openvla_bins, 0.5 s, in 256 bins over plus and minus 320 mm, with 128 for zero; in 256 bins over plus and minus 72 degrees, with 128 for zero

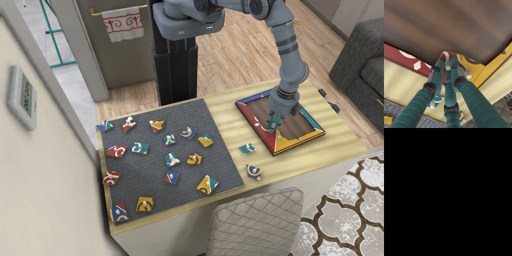R 332 1 1096, -1 63 78, 99 -10 9, 14. Base. Camera 921, 0 -59 -81

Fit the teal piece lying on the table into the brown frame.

128 126 126 128 128 128 48 128 128 128
